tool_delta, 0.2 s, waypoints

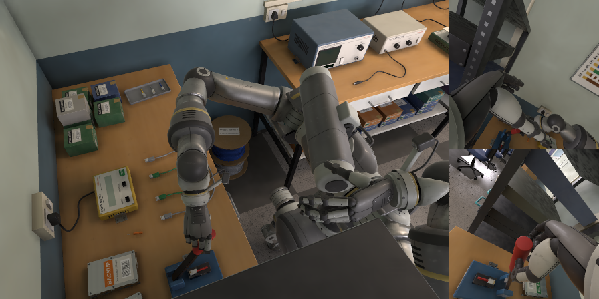R -42 753 292, 0 99 -11, 14 -11 -98, 18, tips 14 18 91, 14 60 91, 5 37 62, -8 34 56, -18 33 50. L 164 458 281, -79 30 54, 58 7 81, 81, tips 13 10 103, 18 -89 104, 3 -89 105, -11 -90 102, -24 -88 86. Camera 1004, 1 79 61, 100 -1 0

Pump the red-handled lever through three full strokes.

R501500501500500500499t499501500m500500500r500500500l500500501 L500500500
